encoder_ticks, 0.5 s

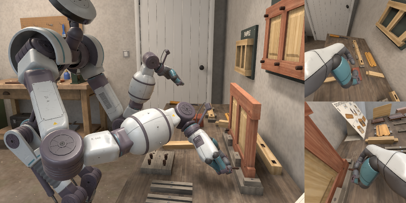R joints 70 41 -52 102 7 -94 150, 836 -295 58, 69 12 -71, 0 -99 -16, 0, tips 24 42 134, 27 69 136, 9 56 79. L joints 49 5 -2 139 -28 -115 89, 646 302 258, 73 -13 -68, -1 -98 18, 12, tips 24 -35 133, 26 -81 136, 9 -54 93. Torso joints 413. Base. Camera 709 -1045 466, -18 96 -22, 98 18 -2
2844,2513,1459,3211,2133,978,3752,0,24,42,134,27,69,136,9,56,79,2607,2104,2027,3625,1729,738,3060,12,24,-35,133,26,-81,136,9,-54,93,413,0,0,2048

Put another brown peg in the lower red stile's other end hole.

2845,2509,1458,3203,2130,983,3750,0,25,53,129,29,58,130,9,56,79,2607,2104,2028,3625,1730,738,3060,12,25,-36,133,26,-81,136,9,-54,92,413,0,0,2048
